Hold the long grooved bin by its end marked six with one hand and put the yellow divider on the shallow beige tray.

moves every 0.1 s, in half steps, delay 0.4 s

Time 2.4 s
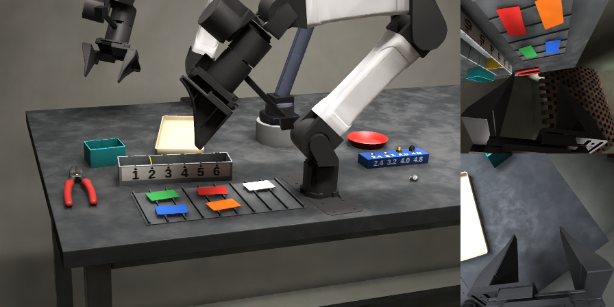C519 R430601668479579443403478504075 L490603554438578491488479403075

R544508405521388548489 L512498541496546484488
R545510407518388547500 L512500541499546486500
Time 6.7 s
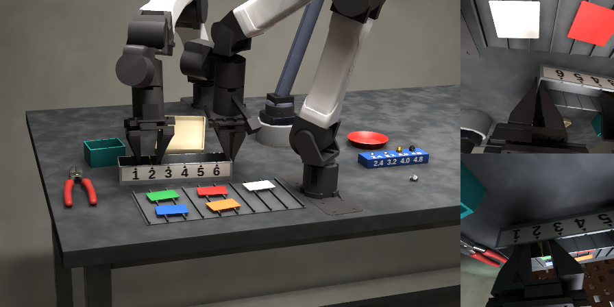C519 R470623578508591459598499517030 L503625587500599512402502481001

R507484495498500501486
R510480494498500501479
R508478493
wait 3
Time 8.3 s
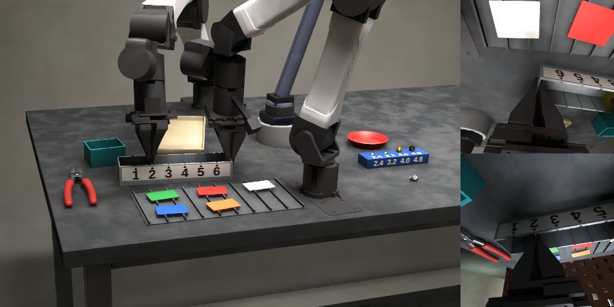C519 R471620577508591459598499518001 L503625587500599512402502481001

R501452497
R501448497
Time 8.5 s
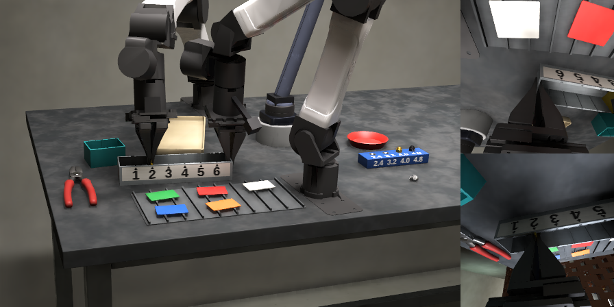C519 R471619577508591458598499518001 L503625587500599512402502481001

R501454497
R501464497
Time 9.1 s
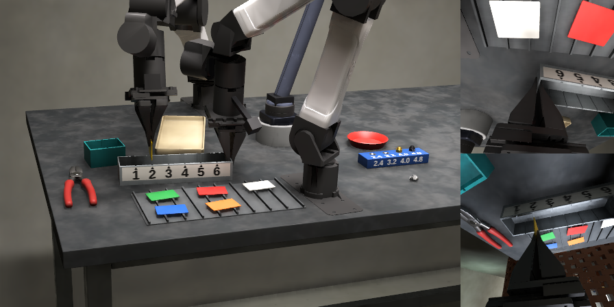C519 R471608577508590458598499518001 L503625587500599512402502481001

R498502501
R480498508
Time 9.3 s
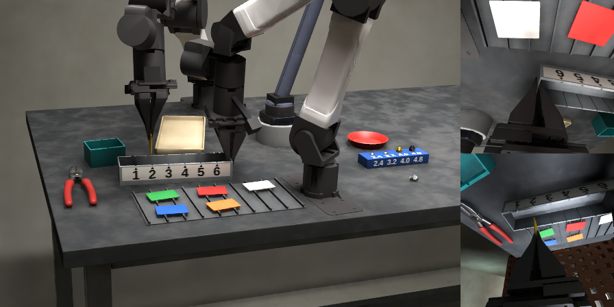C519 R470606577508590458598499518001 L503625587500599512402502481001

R461492520
R439486548
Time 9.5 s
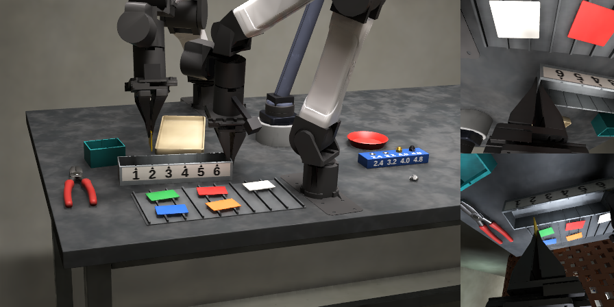C519 R471606577508590458598499518001 L503625587500599512402502481001

R433476576
R460476600497506497500
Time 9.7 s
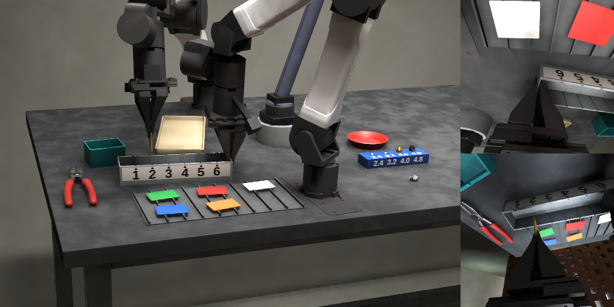C519 R470605577508590458598499518001 L503625587500599512402502481001

R497482607491516493500
R527496601484538482500
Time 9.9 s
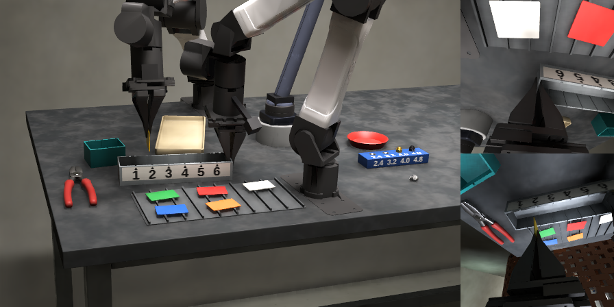C519 R468605578508590458598499518001 L503625587500599512402502481001

R543508586479560469500
R549520571477572458500
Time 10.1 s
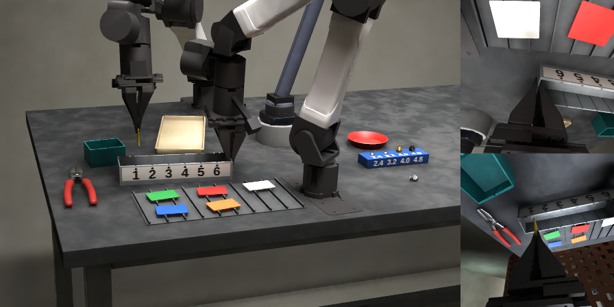C519 R461604586508591460599499517001 L503625587500599512402502481001

R549526564476576451500
R546526562475576448500
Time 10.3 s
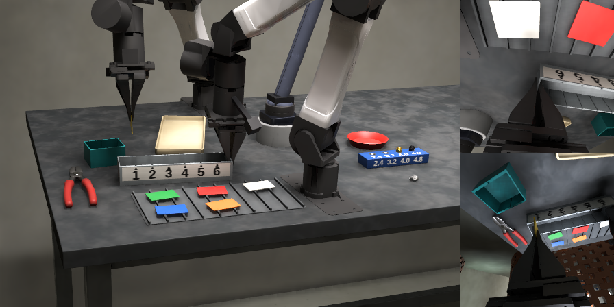C519 R460603593508590458599497514001 L503625587500599512402502481001

R546524562474574446500
R544524558471570443500
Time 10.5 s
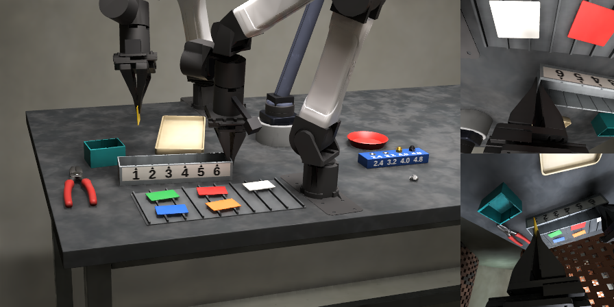C519 R464602602507586449599488493001 L503625587500599512402502481001

R544528558470566441500
R542532552471560443500
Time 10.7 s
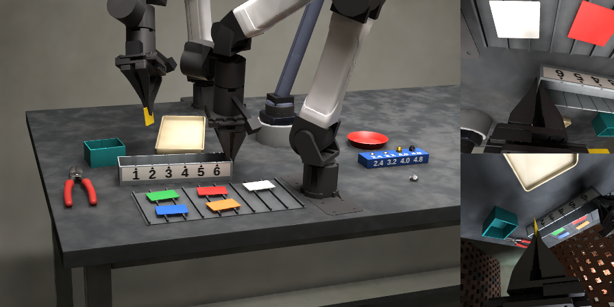C519 R467604606507582443594476477001 L503625587500599512402502481001

R539534549475550448500
R527532541481534462500
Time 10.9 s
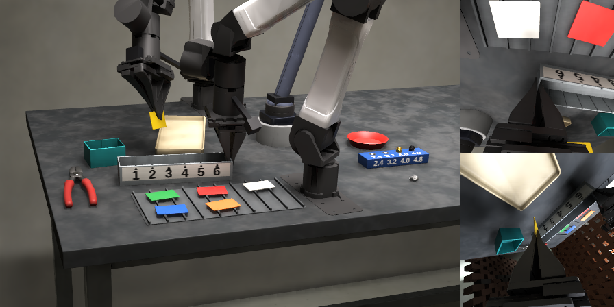C519 R471606611505576436582460459001 L503625587500599512402502481001

R515526533489518478500
R507514519
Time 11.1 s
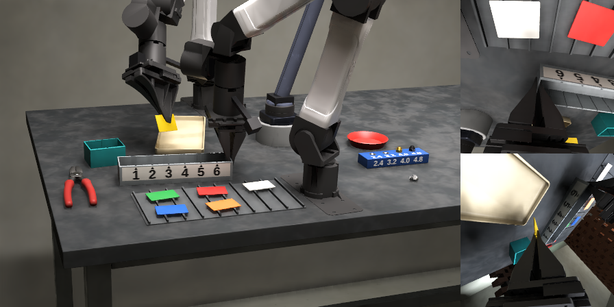C519 R476609617503568427559440447001 L503625587500599512402502481001

R504506509497502497500
hold
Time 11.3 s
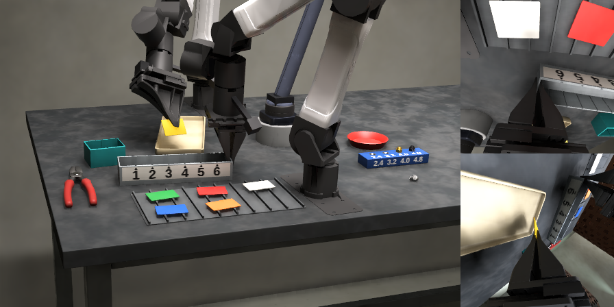C519 R479613621502563422541428443001 L503625587500599512402502481001

hold
R500506500496498495500 L510506498499500496500
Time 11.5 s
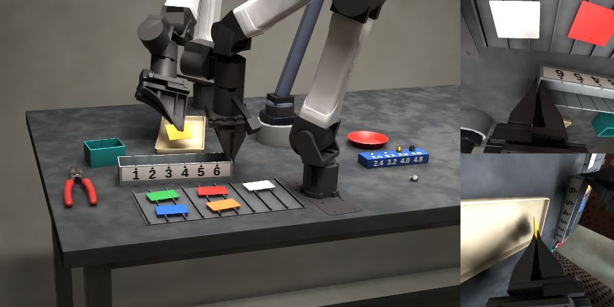C519 R480615624502561420534425443001 L503625587500599512402502481001

R503512501492494490500 L500502500498500501500
R503520501490490487500 L499502498
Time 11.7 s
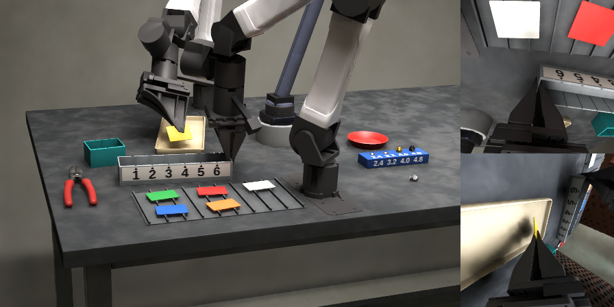C519 R481615624502560420534424444001 L503625587500599512402502481001

R503526503490488487500
R503522501492490490500 L500502500
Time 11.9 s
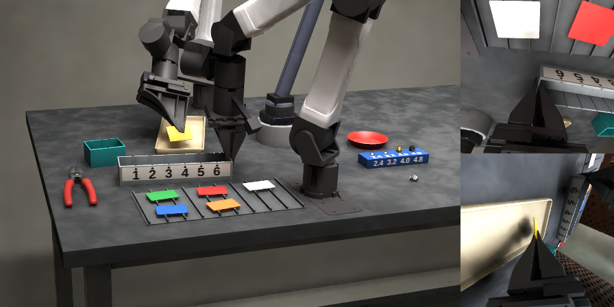C519 R481615624502560420533424444001 L503625587500599512402502481001

R503516503 L500502500500500500500
R503510501
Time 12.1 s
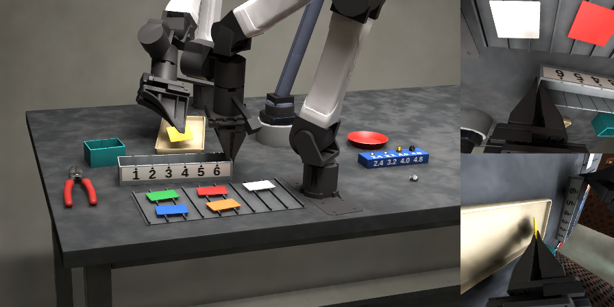C519 R481616624504558419533423446001 L503625587499599512402502481001

hold
hold
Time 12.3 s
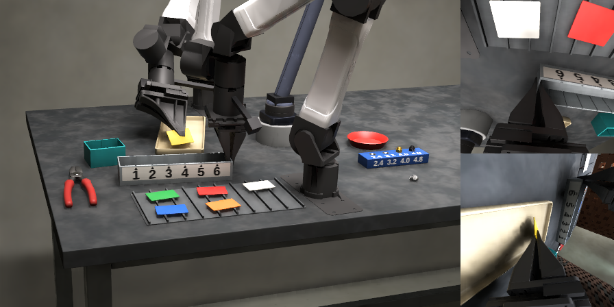C519 R481618624510555417531419450001 L503625587499599512402502481001

hold
R501504504501500497512
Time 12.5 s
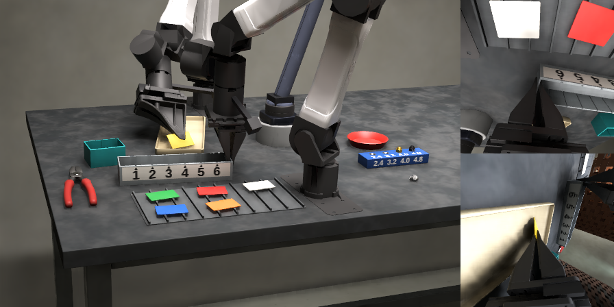C519 R481619624512553416531418452001 L503625586499599512402502481001

hold
hold
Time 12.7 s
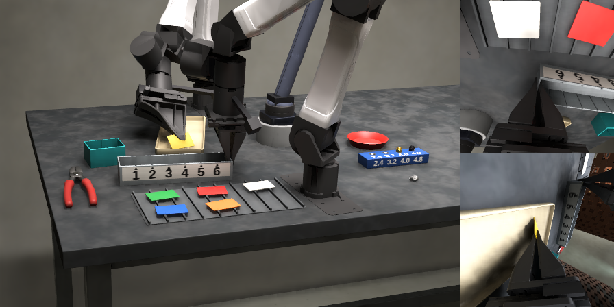C519 R481620624512553416531418452001 L503625587499599512402502481001

hold
hold
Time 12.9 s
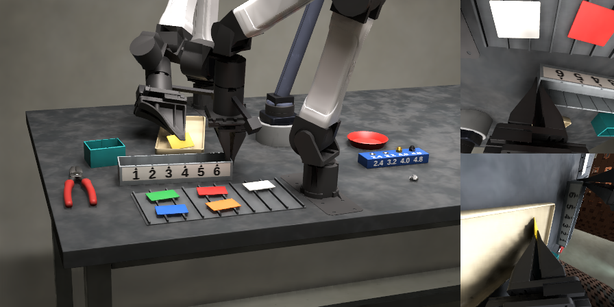C519 R481620624512553416531418452001 L503625587499599512402502481001

R498502507
R496500512
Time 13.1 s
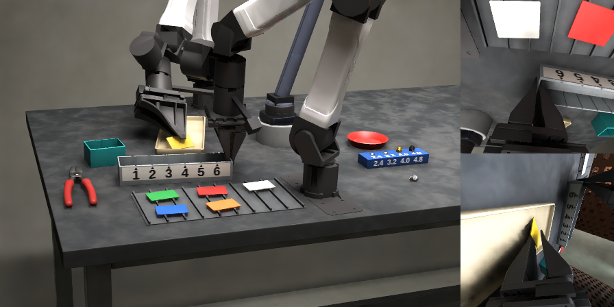C519 R481620624512553416531418452013 L503625587499599512402502481001

R490500519
R486498525500498500500
R483496528
R481490529
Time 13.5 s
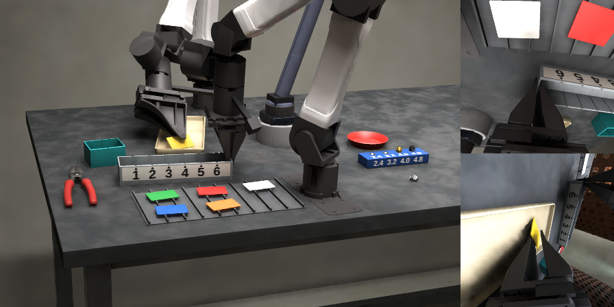C519 R481620625512553416530418452013 L503625587499599512402502481001

R482480531
R484468530500500500517 L500502500500500500529
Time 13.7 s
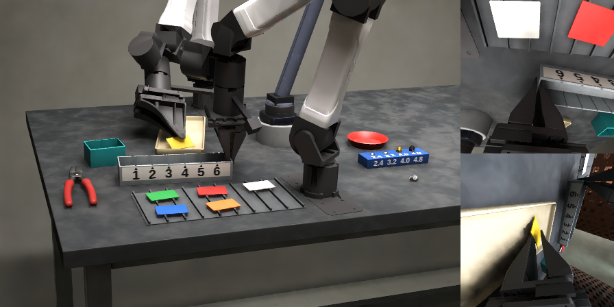C519 R480620626512554416530418452013 L503625587499599512402502481001

R484448526
R485434521498500501540
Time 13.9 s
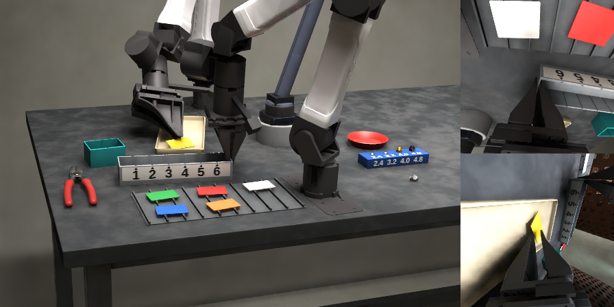C519 R478619629512554416531418452013 L503625587499599512402502481001

R487428516498500501525
R490432513498500501524
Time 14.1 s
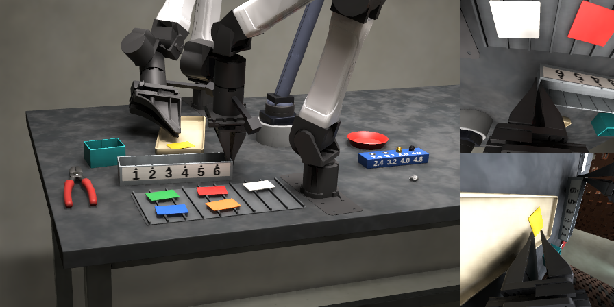C519 R477618632512554417530418452013 L503625587499599512402502481001

R493444509
R497458508 L500500500
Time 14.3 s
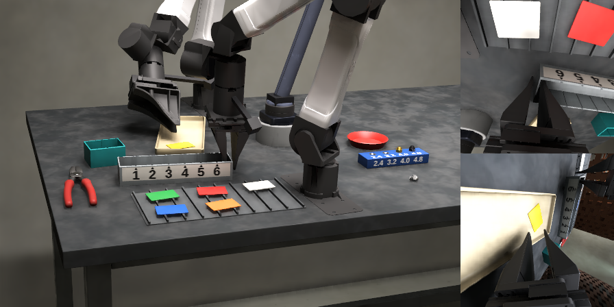C519 R475613634512554417530418451041 L503625587499599512402502481030

R498474505500500500500 L498490501
L497476499
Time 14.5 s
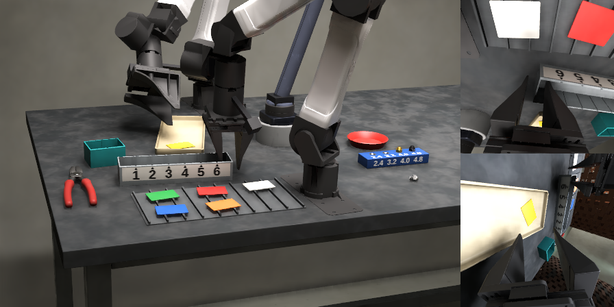C519 R474608635512554417530418452066 L503625587499599512402502481030

L498452501
L500432500501500502520
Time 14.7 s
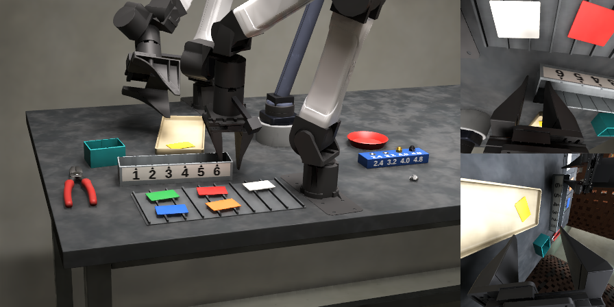C519 R474604636512554416531418452075 L503625587499599512402502481030

L499418498
L500416500500500500532
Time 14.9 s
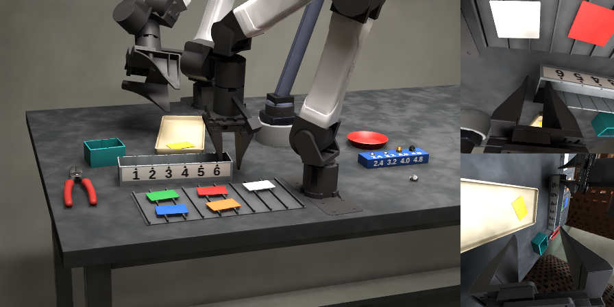C519 R474602636512554417530418451075 L503625586500599512402502481030

L500426500
L497442499
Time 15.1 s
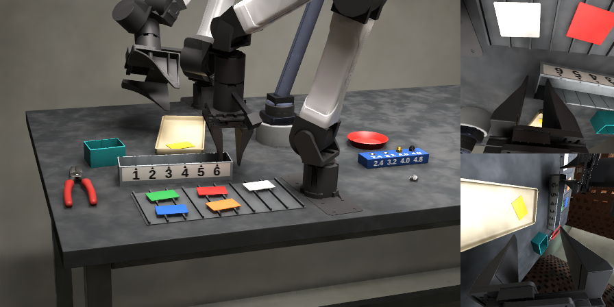C519 R474602636512554417530418451075 L503621586500599511402502481033

L498464501
hold
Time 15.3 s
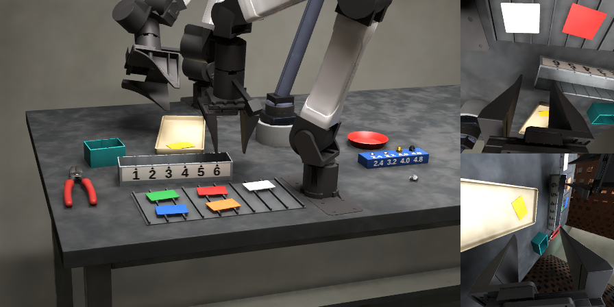C519 R474602636512554417530418451075 L503615586499599512402502481050

L500492500
hold
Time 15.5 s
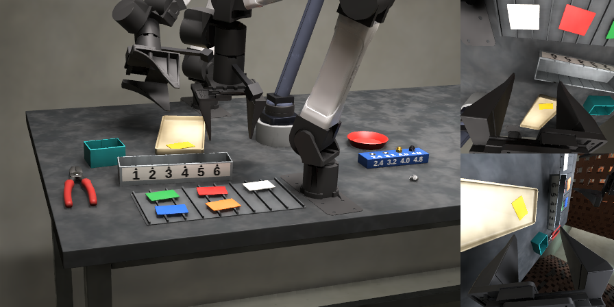C519 R474602636512554417530418451075 L503608586500599512402502481075

hold
hold
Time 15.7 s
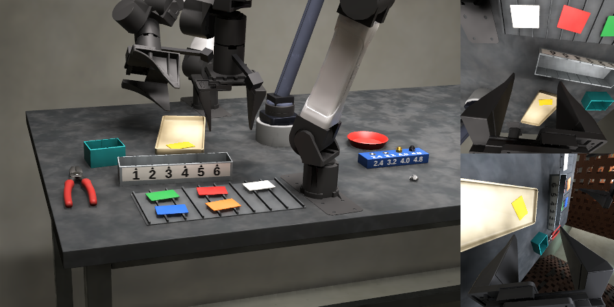C519 R474602636512554417530418451075 L503605586500599512402502481075

hold
hold
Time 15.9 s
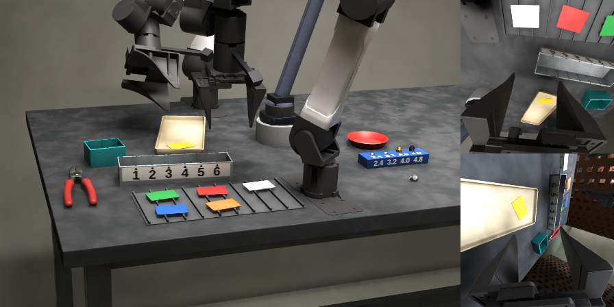C519 R474602636512554417530418451075 L503605586500599511402502481075

hold
hold
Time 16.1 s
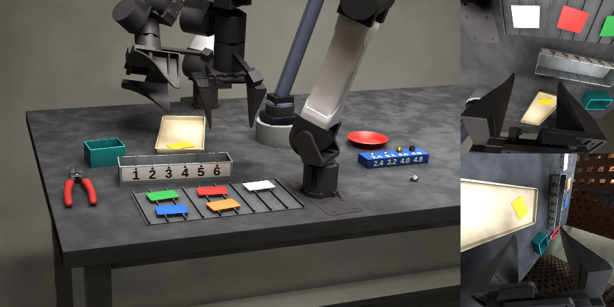C519 R474602636512554417530418451075 L503605586500599511402502481075

hold
hold
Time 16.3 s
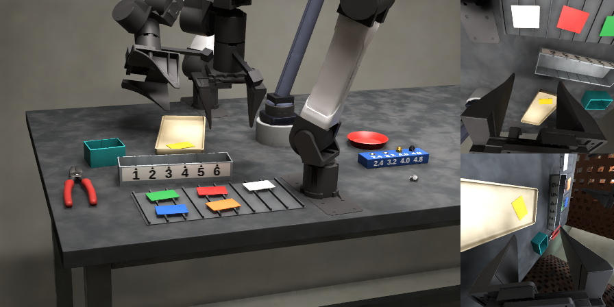C519 R474602636512554417530418451075 L503605586500599511402502481075

hold
hold
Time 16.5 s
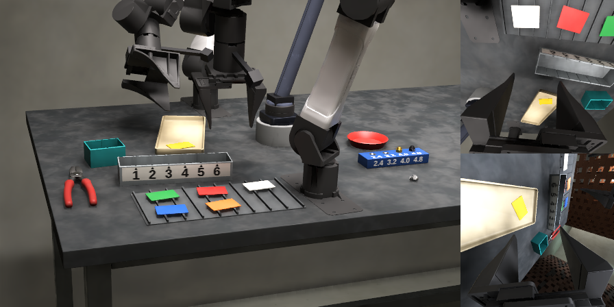C519 R474602636512554417530418451075 L503605586500599511402502481075

done
